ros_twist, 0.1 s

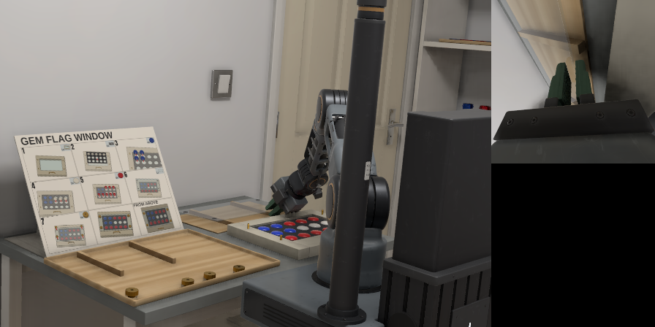R 616 -326 35, 70 4 -71, -71 -3 -70, 11. Base. Camera -876 1197 561, 72 -67 -18, -67 -74 7

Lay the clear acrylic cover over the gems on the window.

twist: {linear: {x: 0.001, y: -0.004, z: 0.066}, angular: {x: 0.00, y: -0.65, z: -0.05}}
gripper: {position: 0.000}
cmd_vel: {linear: {x: 0.000, y: 0.000}, angular: {z: 0.00}}
